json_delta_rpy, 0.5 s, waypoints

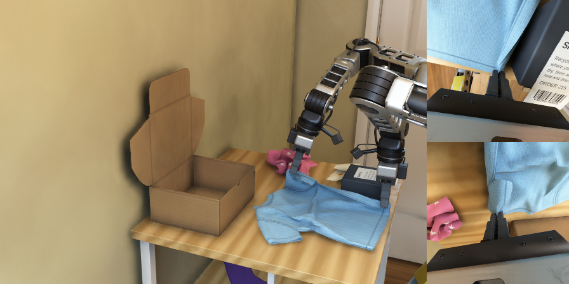R 442 -225 85, 26 -5 -97, 17 98 0, 3. L 208 -121 42, 0 1 -100, -34 -94 -1, 3. Base. Camera 557 1135 652, 8 -94 -34, -100 -8 0

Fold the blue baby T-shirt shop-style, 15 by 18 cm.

{"right": {"position": {"x": 12.5, "y": 34.2, "z": -23.8}, "grip": 0.01}, "left": {"position": {"x": 0.2, "y": 0.0, "z": -11.0}, "rotation": {"roll": 0.0, "pitch": -0.1, "yaw": 0.0}, "grip": 0.01}}
